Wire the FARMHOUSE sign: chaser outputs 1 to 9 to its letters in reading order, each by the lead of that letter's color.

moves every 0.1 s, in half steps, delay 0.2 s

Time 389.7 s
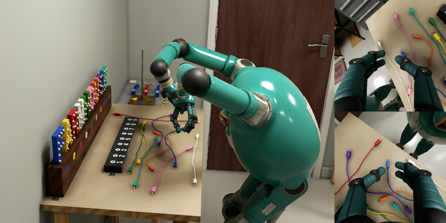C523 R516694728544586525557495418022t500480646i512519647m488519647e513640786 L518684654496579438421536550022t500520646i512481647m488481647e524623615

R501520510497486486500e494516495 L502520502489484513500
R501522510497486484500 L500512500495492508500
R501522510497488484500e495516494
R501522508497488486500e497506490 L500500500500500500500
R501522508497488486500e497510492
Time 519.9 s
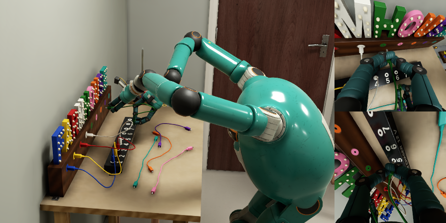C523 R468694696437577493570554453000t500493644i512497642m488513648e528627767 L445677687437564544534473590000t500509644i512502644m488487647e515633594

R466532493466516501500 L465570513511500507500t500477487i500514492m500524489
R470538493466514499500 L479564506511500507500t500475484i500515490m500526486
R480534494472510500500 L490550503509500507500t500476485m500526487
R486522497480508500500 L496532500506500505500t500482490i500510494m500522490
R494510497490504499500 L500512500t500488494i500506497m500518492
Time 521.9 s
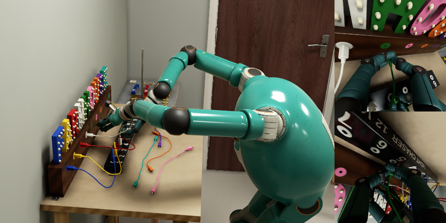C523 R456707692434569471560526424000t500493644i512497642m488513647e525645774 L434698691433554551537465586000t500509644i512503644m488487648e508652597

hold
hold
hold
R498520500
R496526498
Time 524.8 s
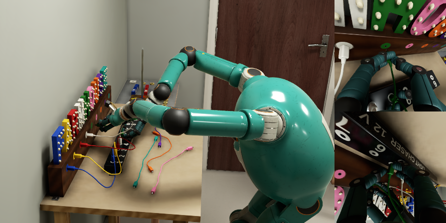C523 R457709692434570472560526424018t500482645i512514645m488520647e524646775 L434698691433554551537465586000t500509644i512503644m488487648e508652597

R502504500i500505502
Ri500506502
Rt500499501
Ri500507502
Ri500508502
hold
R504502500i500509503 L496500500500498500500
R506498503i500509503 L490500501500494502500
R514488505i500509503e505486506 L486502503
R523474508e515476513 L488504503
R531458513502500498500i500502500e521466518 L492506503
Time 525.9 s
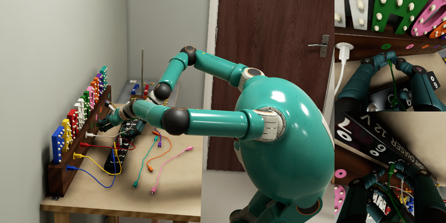C523 R457708693434570472560526424022t500480646i512519647m488519647e525646775 L433698691432554549535465587000t500509644i512503644m488487648e508652598

R543448516506500495500i500496499e525460518 L496508504
R549442514511498491500i500494498e525448508 L494500505
R553458511515496485500e522448500 L492504501
R556468507522496480500 L488500499500498500500
R556480503526496476500 L484498499t500486494i500507497m500517493
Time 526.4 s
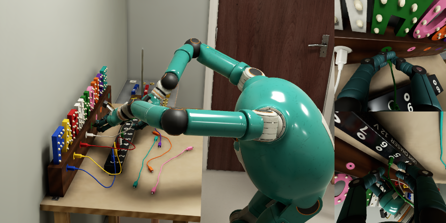C523 R467697696437573474561527426024t500480646i512522648m488519647e530636779 L431699692431554549535465587000t500509644i512503644m488487648e507653600

R556488499526496474500 L484500499t500483491i500509495m500519491
R556494499525496472500 Lt500481489i500511493m500522490
R550496498522494476500 Lt500478487i500513492m500524489
R538498499518496481500 Lt500476485i500515491m500526487
R522500498511498487500 Lt500474483i500516489m500528485
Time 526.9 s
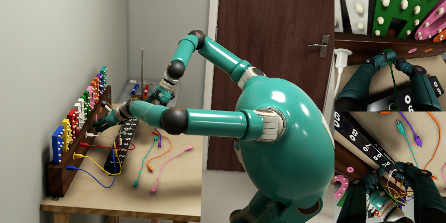C523 R483692698455589490570528434023t500480646i512519647m488519647e532626773 L429699692431554549534465587000t500508644i512504644m488488647e507653601

R508500499 Li500516490
Lt500474484
hold
hold
hold
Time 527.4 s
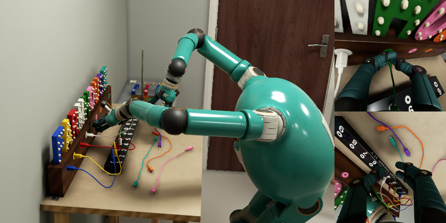C523 R489692698464593498574527438023t500480646i512519647m488519647e531624770 L429699692431554549534465587000t500507643i512506643m488487647e507653601

hold
R496502502
hold
R496502500
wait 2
L484500503
L478500502
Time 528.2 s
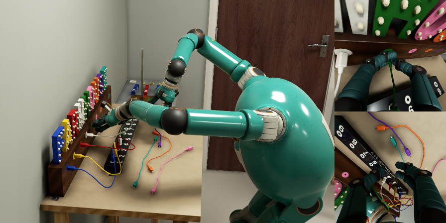C523 R488692698464593497574527438023t500480646i512519647m488519647e531624770 L429699692431554549534465587000t500507643i512506643m488487647e507653601

L476502502
L478502502
L480498498e499494508
L480496496m500527486
R496502502 L482496496
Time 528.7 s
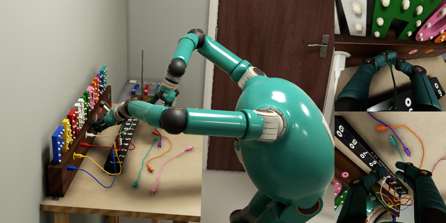C523 R489692697463593497574527438023t500480646i512519647m488519647e531624770 L428700693432554549534465587000t500507643i512506643m488487647e507653603

L486496497
L496498496
L504498496
L506498497
hold
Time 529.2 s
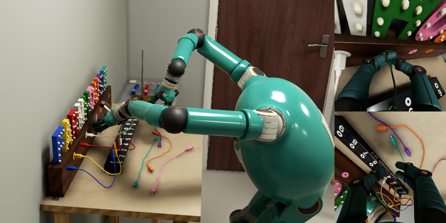C523 R488692698464593497574527438023t500480646i512519647m488519647e531624770 L428700693431554548534465587000t500507643i512506643m488487647e507653602

hold
hold
L492498499
L484498501
L482498500
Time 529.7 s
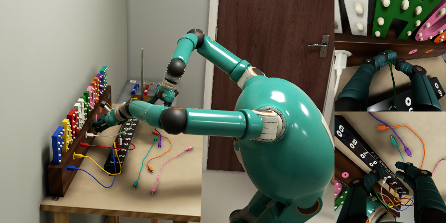C523 R488692698464593497574527438023t500480646i512519647m488519647e531624770 L428699693431553548534465587000t500507643i512506643m488487647e507653602

L480502502
L480500500
L482496496
hold
L484498497
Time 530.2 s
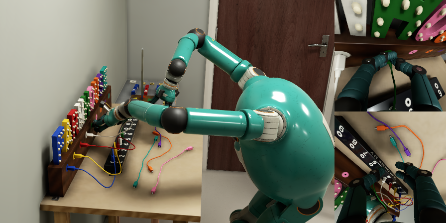C523 R489692698463593497574527438023t500480646i512519647m488519647e531624770 L428700693432554549534465587000t500507643i512506643m488487647e507653603

hold
hold
L494498499
L502498500
hold
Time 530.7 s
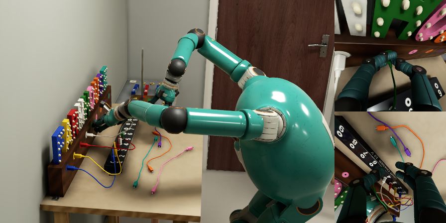C523 R489692698464593497574527438023t500480646i512519647m488519647e531624770 L428700693431554549534465587000t500507643i512506643m488487647e507653603

L500500500
Lt500477486i500513492m500526488
Lt500477487i500512492m500525488
Lt500485492i500508495m500518492
Lt500495498i500503499m500506498
L498500500t500501500i500499500m500499500
Lt500502500i500499500m500498500
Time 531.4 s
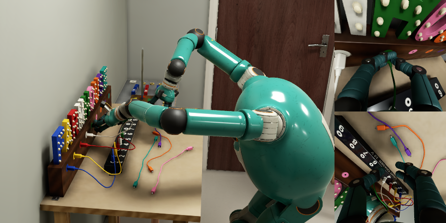C523 R488692698464593497574527438023t500480646i512519647m488519647e531624770 L428700693431554548534465587000t500508644i512505643m488487647e507653602

Lt500502499i500498499m500497499
L500500498t500503499i500496499m500496499
L500500496t500508501i500482502m500492499
Lt500508502i500480503m500495500
Lt500506502i500483503m500499500
Lt500504501i500491502m500502500
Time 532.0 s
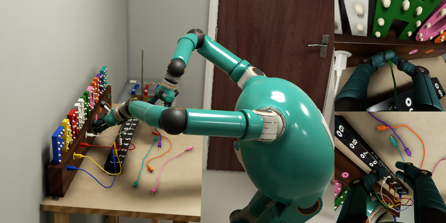C523 R488692698464593497574527438023t500480646i512519647m488519647e531624770 L428699692431553548534465587006t500513643i512499643m488481647e507653602

Li500495501
R500500500502500500500 Li500496501
R504502496506498495500 L500496498i500495501
R511502493511496487500 L502488496i500495502
R521506486516494479500 L509472493i500495502
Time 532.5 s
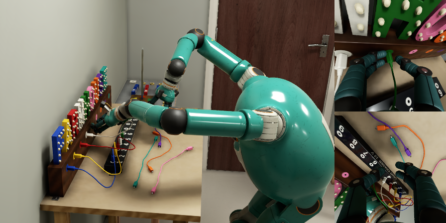C523 R488692698464593498574527438023t500480646i512519647m488519647e531624770 L428699692431553548534465587021t500520645i512484646m488480647e507653602

R532508481520494474500e483492444 L513456489e509464485
R542512478523494470500 L519440486i500500499
R548514476523492468500 L524430482500500498500i500502499
R548516474523492468500 L528432476498500496500
R548516474521492468500 L531438469495500492500
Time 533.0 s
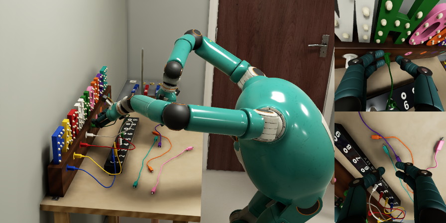C523 R496694694482598512581521446023t500480646i512519647m488519647e527623758 L431690690431553548534465587023t500520645i512479647m488481647e509647598

R550516474521492466500 L536448455493500489500
R550516474519494466500e484520434 L541456441491500487500
R549518472519494468500e487522439 L546468430489500483500
R546518474517494467500e487528439 L551474422487500483500
R540524477517494465500 L553482418487500483500
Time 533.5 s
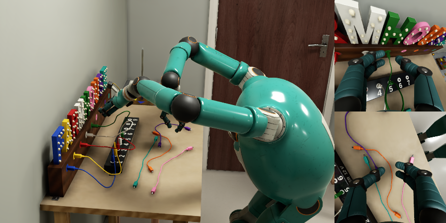C523 R510698688511595531589504455023t500480646i512519647m488519647e522627741 L440675680435561545531467589022t500520645i512481646m488481647e516636589

R532528483515494463500 L553484418489500483500
R521540490515494463500 L554492414489500483500
R511546493513496465500 L551496418489500485500e549494448
R502538496511496471500 L544498434489500487500e541492461
R500524500508498481500e499528468 L532502453493500489500
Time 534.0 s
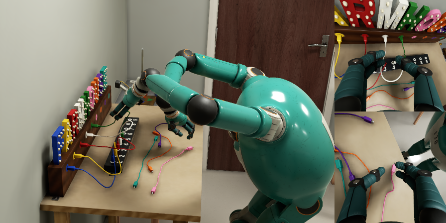C523 R520705683538581546589482459023t500480646i512519647m488519647e518639726 L455671657445574539527472592022t500520645i512481646m488481647e528631573

R500512500505500490500e504506482 L516502477497500494500
L505500492
hold
hold
hold
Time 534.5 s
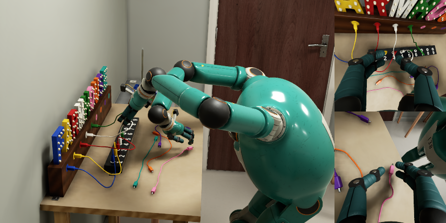C523 R521711682549570551586470459023t500480646i512519647m488519647e517647719 L462671647451580535525475593022t500520645i512481646m488481647e535630566

hold
hold
R500498500
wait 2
R502500500
hold
R504506500496498504500
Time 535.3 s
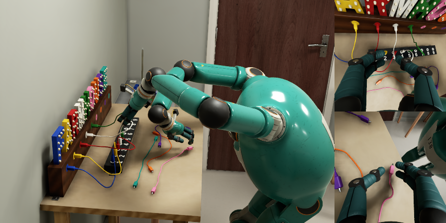C523 R521711682549571551586470459023t500480646i512519647m488519647e517647720 L462671647451580535525475594022t500520645i512481646m488481647e535630566

R510516501489498511500
R514524501485498515500
R512526501485500513500
R508526501489500509500
R504520500
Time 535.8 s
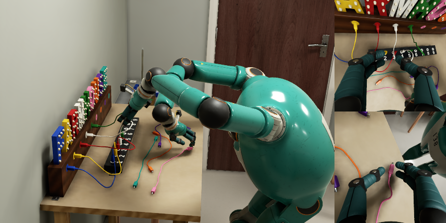C523 R523714682544577547588473462023t500480646i512519647m488519647e517645724 L462671647451580535525475594022t500520645i512481646m488481647e535630566

R500512500
hold
Rt500499500
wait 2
R502500500t500504500i500495500m500494500
R504498502
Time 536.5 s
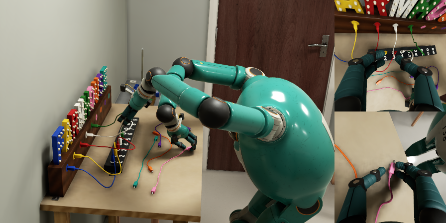C523 R523718683540581543589475463022t500481645i512519647m488519647e516646726 L462671647451580535525475594022t500520645i512481646m488481647e535630566

Rt500504500i500495500m500494500e502490500
Rt500504501i500494500m500494500
R500500500t500504501i500495500m500494500
Rt500505500i500494500m500494500
Rt500501499i500494499m500499499
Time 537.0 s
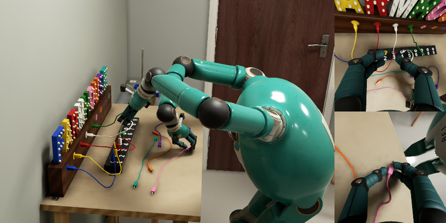C523 R524718683540581543589475463010t500486646i512513647m488512647e516645726 L462671647451580535525475594022t500520645i512481646m488481647e535631566

Ri500494500
Rt500508497i500496498m500492497
Rt500520491i500489494m500483493
R500498500t500525488i500485492m500479491
R500492500i500488494m500478490 L503498494496494498500
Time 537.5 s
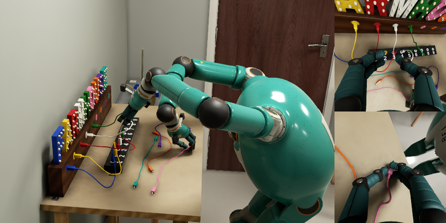C523 R524718683540581543589475463003t500488645i512505646m488511647e516645726 L462671647451580535525475594022t500520645i512481646m488481647e535631566

R500484500t500519490m500475489 L509496489493486493500
R500470500496500504500t500519490i500492496m500473487 L518494479489478491500
R500460500491500507500t500519489 L525496468485472489500
R500462498483500513500t500520489i500491495m500472486 L532500457485468489500
R500470498476500518500 L536506451485468489500
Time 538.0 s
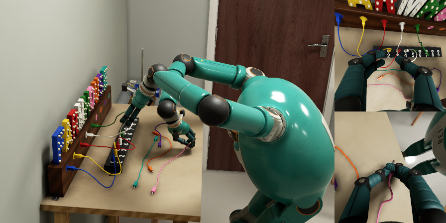C523 R524713683539582541590476464000t500492644i512498642m488513648e517643727 L465670643451584523512480597022t500520645i512481646m488481647e535629567

R498480498474500522500t500521488i500491495m500471485 L539512449483468490500
R498488496472500522500t500522488e512468551 L536518451483466490500
R496490496472500524500t500522487i500490494m500470484e513470553 L534526453483466492500
R496490496472500524500e514476551 L534534455482466494500
R496490496472500522500t500523487i500489494m500469484e515478554 L534540455482468496500
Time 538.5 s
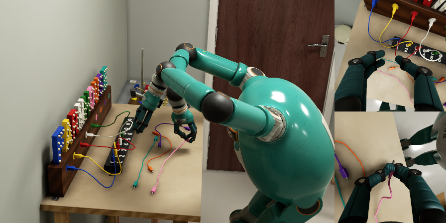C523 R523707681523595521594485468000t500492644i512498642m488513648e519633740 L474673629456590496481495598022t500520645i512481646m488481647e537626567

R496490496472500522500t500523486m500469483e515484556 L534544457482468496500
R498490496472500524500e515488554 L532548459480466496500
R498492496472500524500t500524485i500489493m500468482e518488550 L530550460480466498500
R496492498472500524500t500525485i500488493m500467482 L527556462480468500500
R498494498474500522500m500467481 L527560464480468500500e476508518
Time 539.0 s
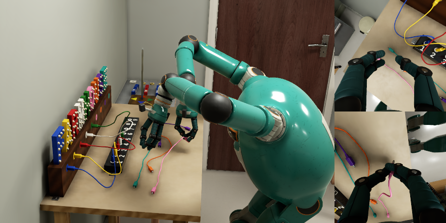C523 R522704680501600495596498471000t500492644i512497642m488512648e523628754 L484684616465588468452512587022t500520645i512481646m488481647e537627567

R500494498478498518500 L523564470480468502500e470508525
R500498500485498513500 L516568477480470504500e459514535
R500500500491500507500 L511572485480470504500
L505570492480470504500
L500554498484476505500
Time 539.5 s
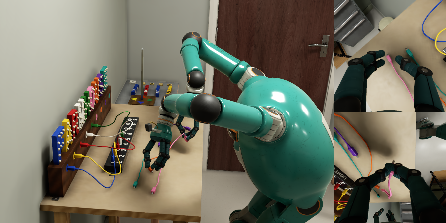C523 R521703679485596476595508471000t500493644i512497642m488512648e527627764 L490701608476579444429525566022t500520645i512481646m488481647e529630573

L500532502488484503500
R500498500 L502514502494492501500
hold
Ri500488492m500466480 L500500500
L500500500500500500500
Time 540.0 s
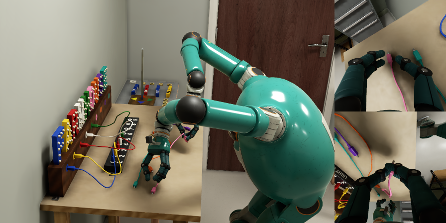C523 R521703679485596476595508471000t500493644i512497642m488512648e527627765 L490711607484571431419530550022t500520645i512481646m488481647e519636583

L500502500
L502512496500502500500
L507522493500504500500
L509528493500506500500
L506526495
L504522496500502500500
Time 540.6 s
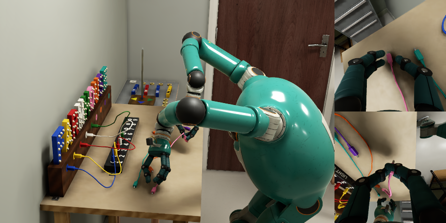C523 R521703679485596476595508471000t500493644i512496642m488512648e527627765 L491713606483571432420530551022t500520645i512481646m488481647e519637583

L500516498
L500510500
L500504500
hold
Rt500524486m500465479 Lt500502501
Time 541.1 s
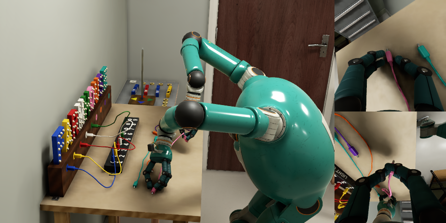C523 R521703679485596476595508471000t500493644i512496642m488512648e527627765 L492718605481571432420530553021t500519645i512481646m488481647e518639583

Lt500498501i500504500m500504500
L500502498t500497501i500505500m500505500
L501502494t500496500m500505500
Lt500496500i500505500m500505500
L500502498t500496500i500505500m500505500
Lt500496500i500505500m500505500
Lt500496500i500505500m500502500
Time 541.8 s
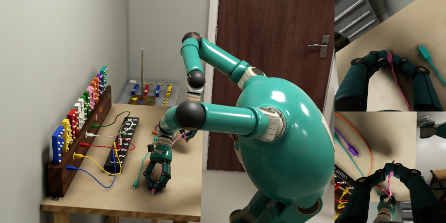C523 R521703679485596476595508471000t500492644i512496642m488512648e527627765 L492718605481571432421530553012t500515645i512486647m488486647e518639582

Lt500501500i500505500m500500499
Li500505500m500500499
Lt500499500i500501500m500503499
Lt500487495i500508496m500511496
L500498500t500476487i500516491m500520491
